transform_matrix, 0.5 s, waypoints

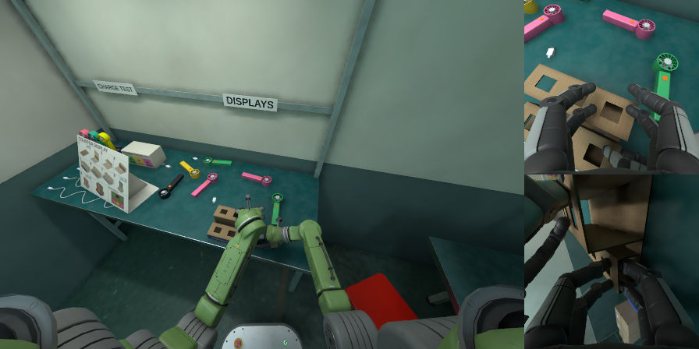R 450 41 42, 12 87 -47, -15 -45 -88, 0, tips 18 -6 145, 18 6 146, -18 9 148, -18 -4 145. L 546 46 99, 68 6 -73, 9 -100 0, 45, tips 18 30 147, 18 -31 147, -18 -31 146, -18 31 147. Base. Camera 107 -1 767, 71 -1 -70, -2 -100 0
right matrix: 0.981 -0.150 0.125 0.450 -0.180 -0.453 0.873 0.041 -0.074 -0.879 -0.471 0.042; gripper: 0.000; thumb: 0.018 -0.006 0.145; index: 0.018 0.006 0.146; middle: -0.018 0.009 0.148; ring: -0.018 -0.004 0.145
left matrix: 0.730 0.094 0.677 0.546 0.072 -0.996 0.061 0.046 0.679 0.004 -0.734 0.099; gripper: 0.045; thumb: 0.018 0.030 0.147; index: 0.018 -0.031 0.147; middle: -0.018 -0.031 0.146; ring: -0.018 0.031 0.147
base: 0.000 0.000 0.000

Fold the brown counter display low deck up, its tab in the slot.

right matrix: 0.981 -0.145 0.127 0.447 -0.182 -0.479 0.859 0.041 -0.064 -0.866 -0.496 0.037; thumb: 0.019 0.024 0.124; index: 0.018 -0.035 0.112; middle: -0.018 -0.037 0.110; ring: -0.018 0.035 0.112
left matrix: 0.744 0.096 0.661 0.544 0.070 -0.995 0.066 0.046 0.665 -0.003 -0.747 0.080; gripper: 0.044; thumb: 0.018 0.031 0.147; middle: -0.018 -0.037 0.149; ring: -0.018 0.047 0.149
